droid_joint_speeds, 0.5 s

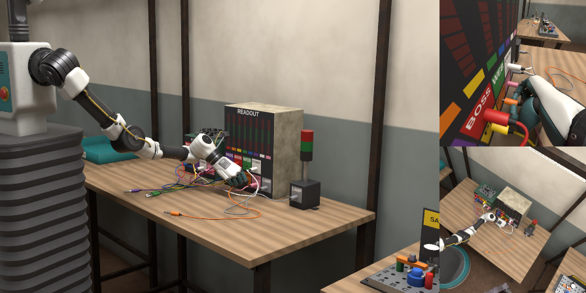R joints 32 16 42 -35 -59 127, 564 -517 883, 51 -16 -84, -30 -95 0, 1, tips 14 35 105, 18 57 108, 7 46 63, -10 43 56, -22 42 51. Torso joints 457. Base. Camera -988 -1557 1435, 79 58 -21, 60 -80 0

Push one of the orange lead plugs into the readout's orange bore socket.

[0.12, -0.01, -0.22, -0.07, 0.09, 0.07, 1.00, 0.001, 0.006, -0.006, 0.001, -0.005, -0.006, 0.000, 0.000, 0.000, 0.000, 0.000, 0.000, 0.000, 0.000, 0.000, 0.000, 0.000, 0.000, 0.000]
